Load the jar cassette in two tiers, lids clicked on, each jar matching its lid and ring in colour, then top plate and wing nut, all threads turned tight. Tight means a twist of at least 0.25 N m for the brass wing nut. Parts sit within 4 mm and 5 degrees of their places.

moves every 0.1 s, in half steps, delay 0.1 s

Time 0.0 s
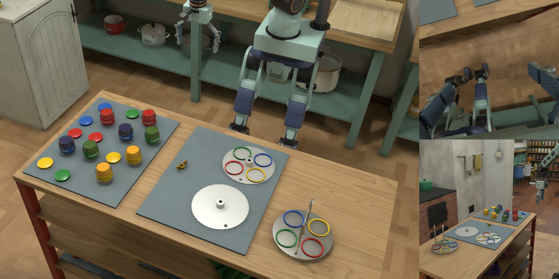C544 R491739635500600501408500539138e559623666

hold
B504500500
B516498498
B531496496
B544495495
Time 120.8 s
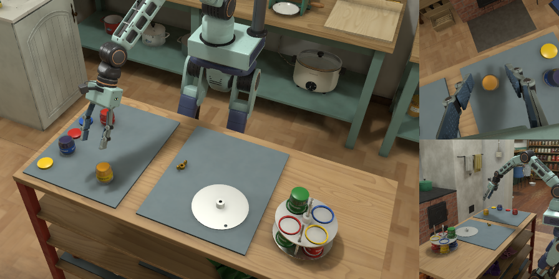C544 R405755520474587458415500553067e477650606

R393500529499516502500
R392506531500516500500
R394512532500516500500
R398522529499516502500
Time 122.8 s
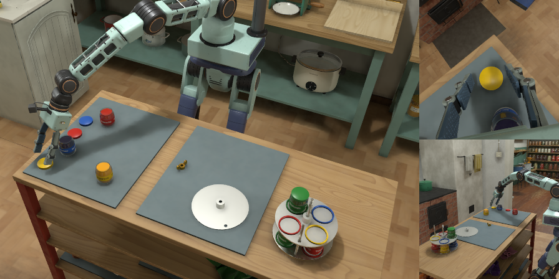C544 R357788534462587468435500576067e450690602

R498520499
R500518500
R500512500
R500506500
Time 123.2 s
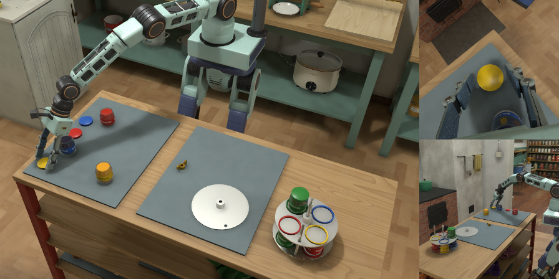C544 R357793534462587468435500576067e449694602

R500504500
R500502500500500500473
hold
hold
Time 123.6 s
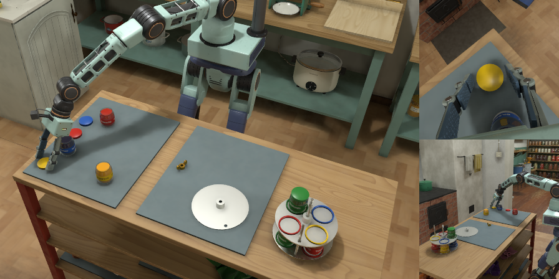C544 R357794534462587468435500576064e449695602

hold
hold
hold
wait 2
R500484500
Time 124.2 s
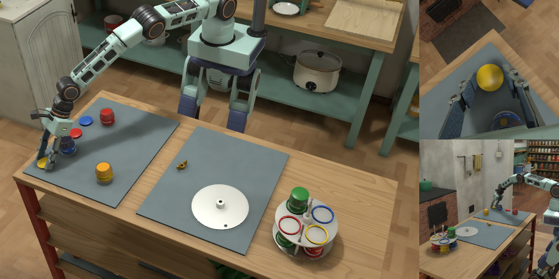C544 R357794534462587468435500576053e449695602

R502468501
R500446504
R497434512
R494426522
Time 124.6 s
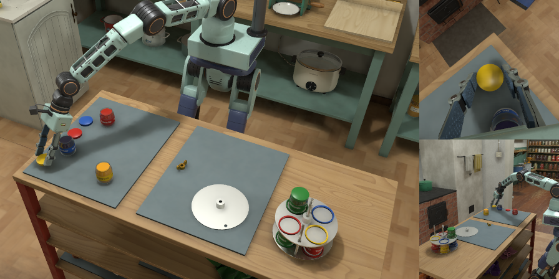C544 R357787534462587468435500576053e450690602

R491432530
R490448529
R493468524
R497486512
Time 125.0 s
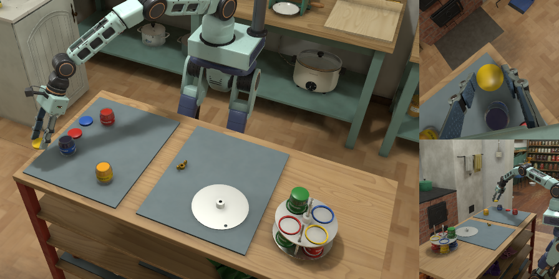C544 R356773540462587468435500576053e451678606

hold
hold
hold
hold
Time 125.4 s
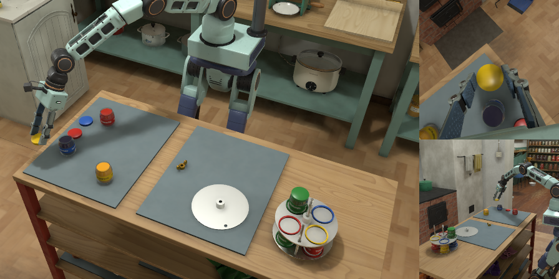C544 R355771541462587468435500576053e451676607

hold
B500502500
B500507500
B500513500
B500518500
